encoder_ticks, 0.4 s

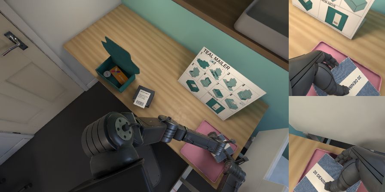R joints 27 3 -33 54 5 -51 114, 592 -63 864, 31 63 -72, 37 -77 -52, 56, tips 13 6 105, 18 73 106, 3 75 105, -10 74 102, -23 73 92. L joints 33 1 -52 51 2 -57 147, 582 21 864, 45 -53 -72, -17 -84 51, 55, tips 12 -6 105, 18 -72 105, 4 -75 106, -10 -74 102, -23 -73 92. Torso joints 931. Base. Camera 146 160 1736, 13 32 -94, 93 -36 1
2359,2078,1676,2662,2100,1469,3344,56,13,6,105,18,73,106,3,75,105,-10,74,102,-23,73,92,2422,2058,1454,2626,2069,1400,3720,55,12,-6,105,18,-72,105,4,-75,106,-10,-74,102,-23,-73,92,931,0,0,2048

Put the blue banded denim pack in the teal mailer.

2329,2101,1680,2770,2102,1400,3345,53,13,5,105,18,73,105,3,69,105,-11,73,102,-23,75,92,2403,2086,1459,2731,2071,1333,3717,52,12,-6,105,18,-72,105,4,-69,105,-10,-73,102,-23,-75,92,931,0,0,2048
